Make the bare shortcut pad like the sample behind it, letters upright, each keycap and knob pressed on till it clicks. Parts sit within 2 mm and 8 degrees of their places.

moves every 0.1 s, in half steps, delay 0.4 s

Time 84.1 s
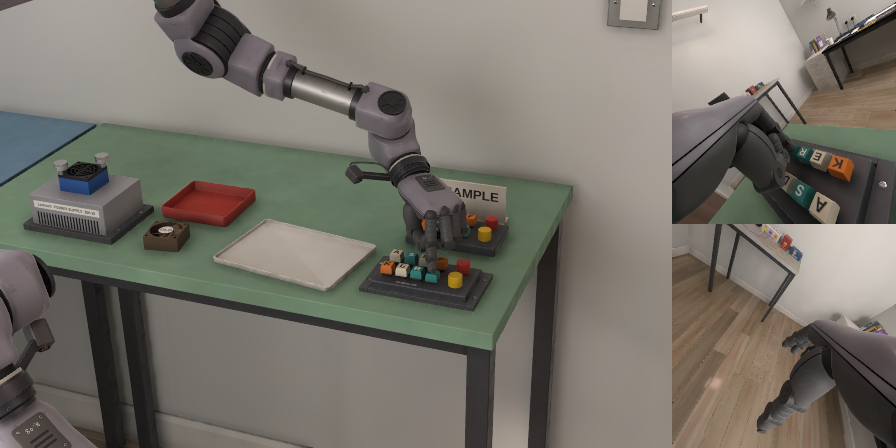C527 R440670436500600500584500446096t515488623i526605624m505606625r484606622l460602603e365632507 L531705623511593465456536582000t521456581i521452625m505457575r489460566l473462559e447633678

L494518502i500498501
L498524504i500498501
L496526508
L493532511i500498501
L493534511
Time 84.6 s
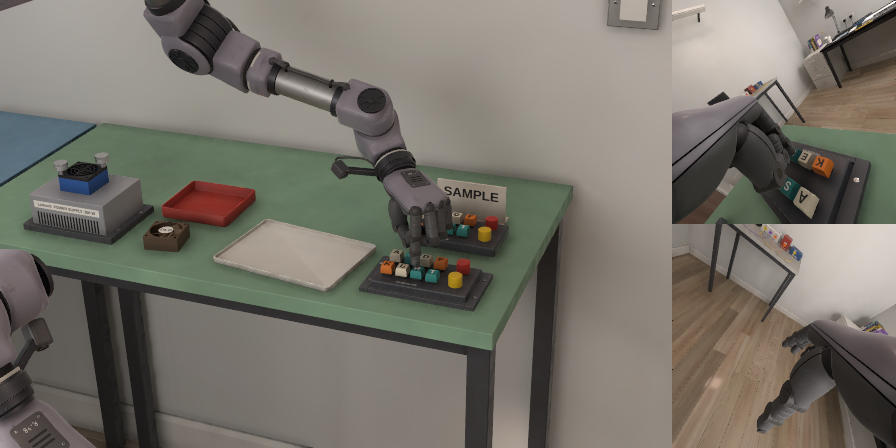C527 R440669436500600500584500446096t515488623i526605624m505606625r484606622l460602603e365632506 L526705624511593466456535582000t521457581i520455624m505457575r489460566l473462559e442633682

hold
L495518504i500499500
L500494497
L492480496
L472480507
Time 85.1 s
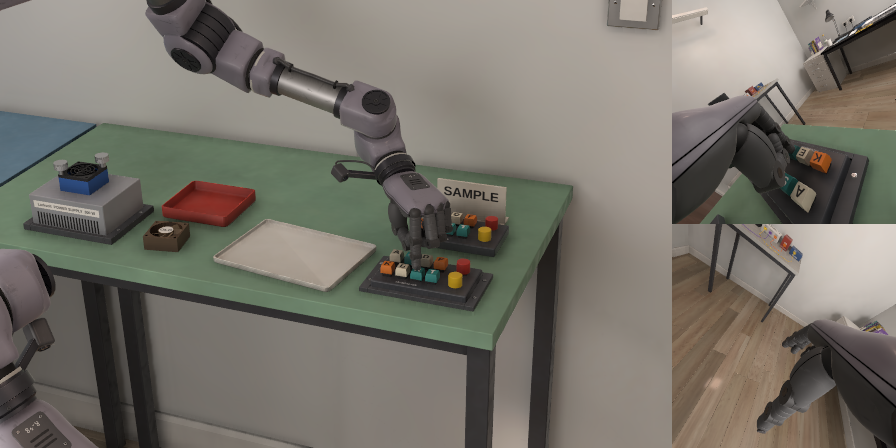C527 R441669436500600500584500446096t515488623i526605624m505606625r484606622l460602603e365632507 L526705625511593464456537582000t521456581i521451625m505457575r489460566l473462559e443633683

L465496514i500498501
L479512509i500498501
L494520502
L498526504i500501500
L496526508i500501500
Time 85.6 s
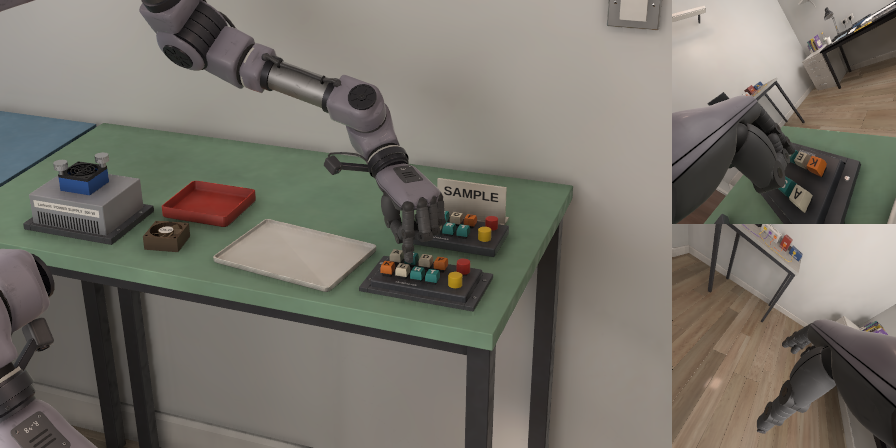C527 R440669436500600500584500446096t515488623i526605624m505606625r484606622l460602603e365632506 L520703627511594466456535583000t521456581i520453624m505457575r489460566l473462559e438632688

L493532511
L495534509
L495532509
L497518505i500502500
L500492497
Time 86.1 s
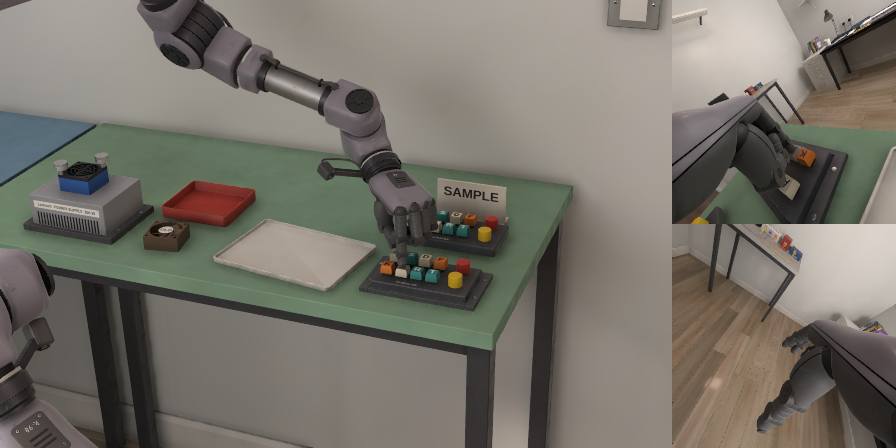C527 R440669436500600500584500446096t515488623i526605624m505606625r484606622l460602603e365632506 L520705627511593464456537582000t521456581i521451625m505457575r489460566l473462559e438632687

L490480497i500505498
L472482507i500504498
L465496514i500501500
L479512509i500499501
L496520501
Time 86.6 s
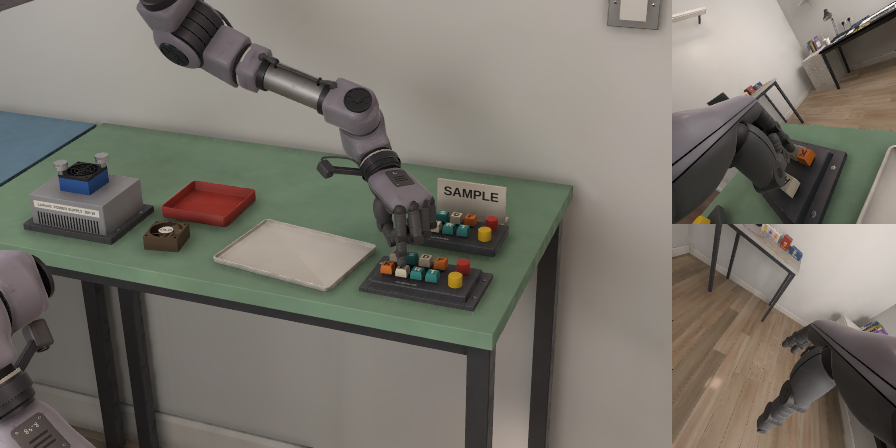C527 R440669436500600500584500446096t515488623i526605624m505606625r484606622l460602603e365632506 L519704627511593466456535582000t521456581i520453624m505457575r489460566l473462559e437632689

L498526504
L497526510
L494530512
L493532511i500499500
L493532511
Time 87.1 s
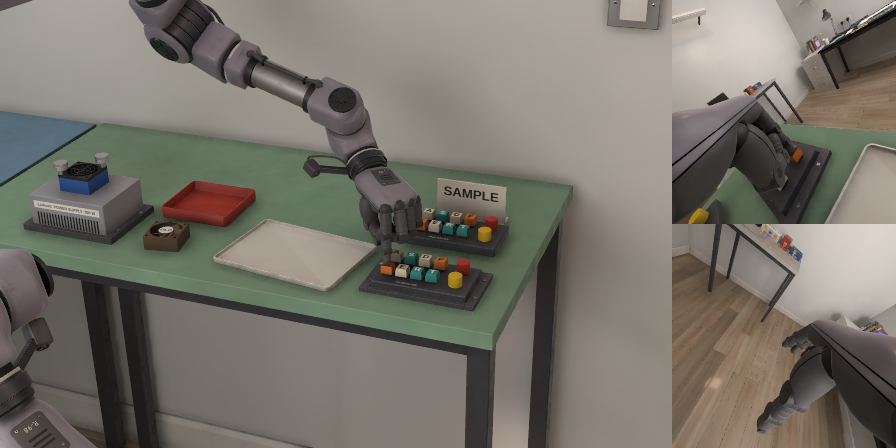C527 R440669436500600500584500446096t515488623i526605624m505606625r484606622l460602603e365632506 L515705629511593465456536582000t521456581i520453625m505457575r489460566l473462559e434631692

L497518505
L499492498
L502480493
hold
L503494498i500498501
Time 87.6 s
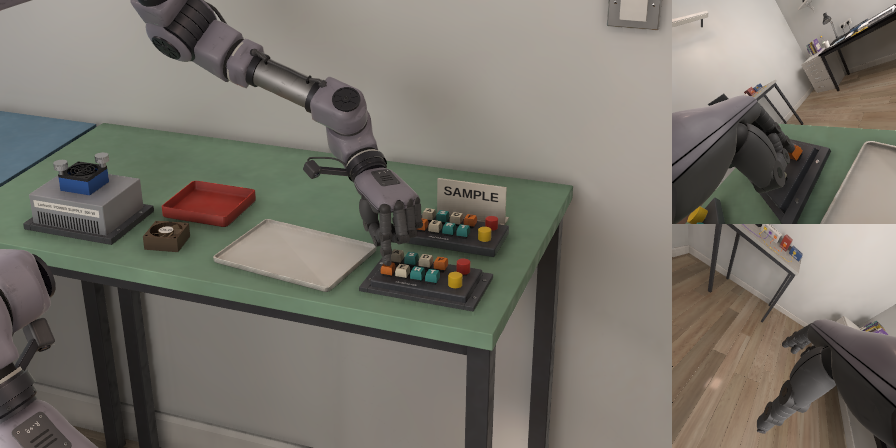C527 R440669436500600500584500446096t515488623i526605624m505606625r484606622l460602603e365632507 L515705629511593464456537582000t521456581i521451625m505457575r489460566l473462559e434630692

hold
Li500498501
L508500519
L522500554
L527502560i500501500
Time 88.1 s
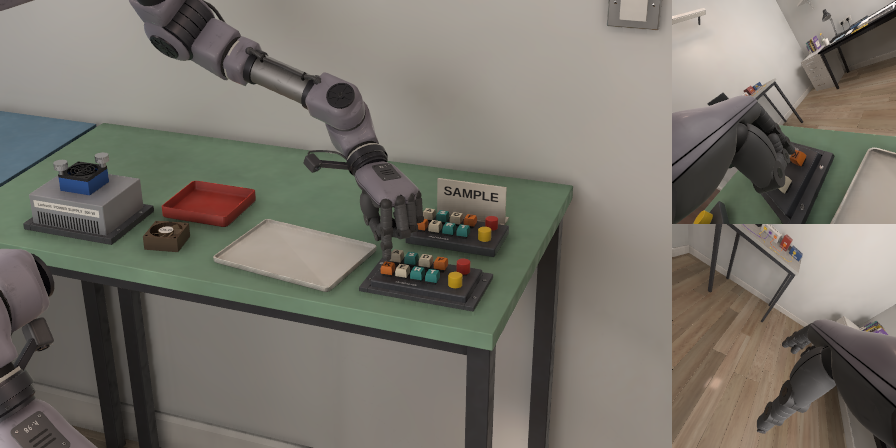C527 R440669436500600500584500446096t515488623i526605624m505606625r484606622l460602603e365632506 L515703629511593466456535582000t521456581i520453624m505457575r489460566l473462559e434630693

L517510535
L501522507
L494528505
L495526509
L493532511i500499500
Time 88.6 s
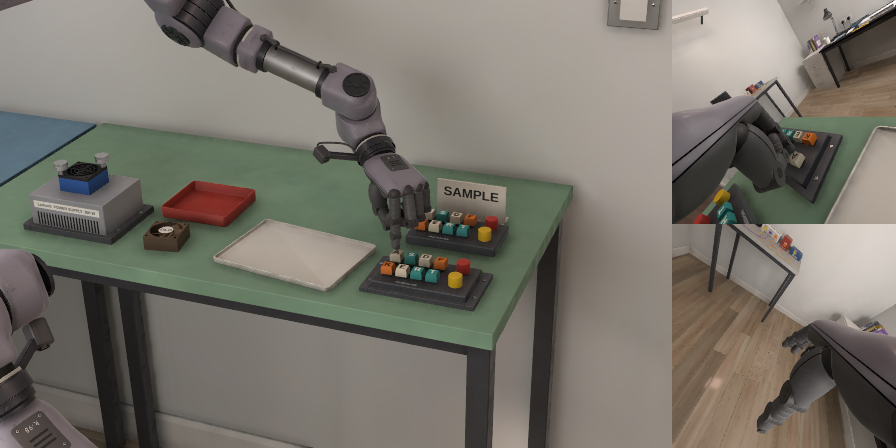C527 R440669436500600500584500446096t515488623i526605624m505606625r484606622l460602603e365632506 L519704638511593466456535582000t521456581i520454624m505457575r489460566l473462559e439626696

L493532508i500499500
L493532508i500501500
L494518505
L498494497
L513480485
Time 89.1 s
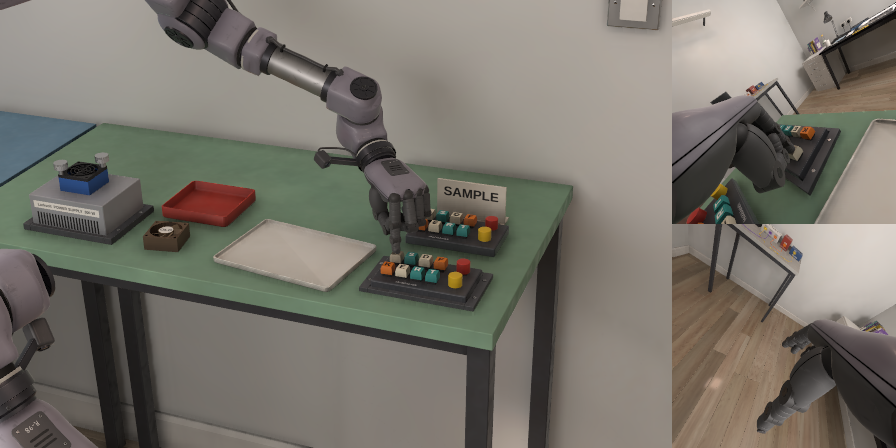C527 R441669436500600500584500446096t515488623i526605624m505606625r484606622l460602603e365632507 L519705639511593464456537582000t521456581i520452625m505457575r489460566l473462559e439627695

L534480478i500503499
L538494483i500501500
L518512491
L503522500
L498526507
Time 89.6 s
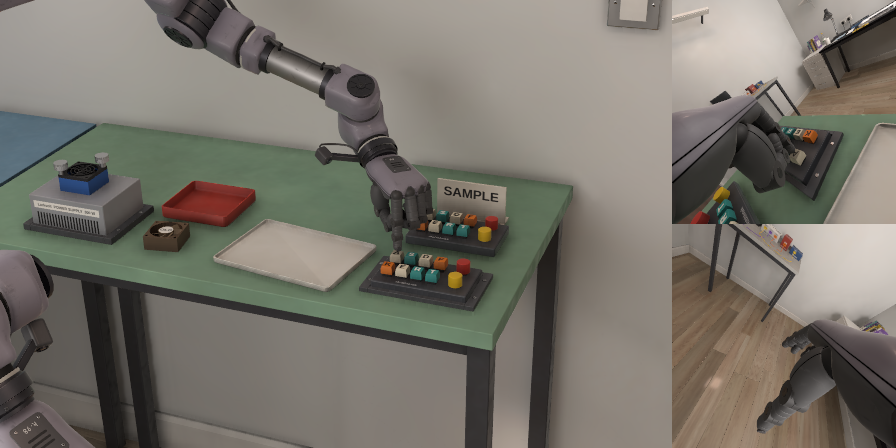C527 R440669436500600500584500446096t515488623i526605624m505606625r484606622l460602603e365632506 L523702636511593466456535582000t521456581i520453624m505457575r489460566l473462559e440627694

L496526508
L493532511i500499501
L493534511i500498501
L493534511
L495520504i500502499
